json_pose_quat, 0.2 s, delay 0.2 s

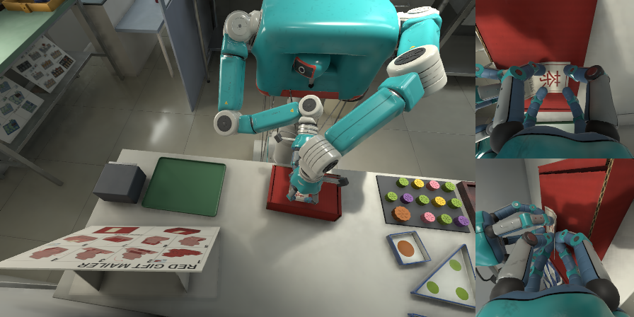R 467 -42 89, 86 -8 -50, -29 74 -61, 1, tips 0 -7 122, 7 0 122, 0 8 122, -7 0 122. L 523 -44 82, -1 0 -100, 78 63 0, 39, tips 0 26 123, 27 0 123, 0 -26 123, -27 0 123. Base. Camera 815 -180 732, -52 -9 -85, -11 99 -4
{"right": {"position": [0.467, -0.042, 0.089], "rotation": [0.455, -0.295, 0.814, -0.211], "gripper": 0.001, "thumb": [0.000, -0.007, 0.122], "index": [0.007, 0.000, 0.122], "middle": [0.000, 0.008, 0.122], "ring": [-0.007, 0.000, 0.122]}, "left": {"position": [0.523, -0.044, 0.082], "rotation": [0.004, -0.430, -0.903, 0.001], "gripper": 0.039, "thumb": [0.000, 0.026, 0.123], "index": [0.027, 0.000, 0.123], "middle": [0.000, -0.026, 0.123], "ring": [-0.027, 0.000, 0.123]}, "base": [0.000, 0.000, 0.000]}

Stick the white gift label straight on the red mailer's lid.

{"right": {"position": [0.466, -0.042, 0.089], "gripper": 0.000, "thumb": [0.000, -0.001, 0.119], "index": [-0.003, -0.003, 0.117], "middle": [-0.001, -0.001, 0.118], "ring": [0.004, 0.000, 0.116]}, "left": {"position": [0.522, -0.043, 0.075], "middle": [0.000, -0.027, 0.123], "ring": [-0.026, 0.000, 0.123]}}
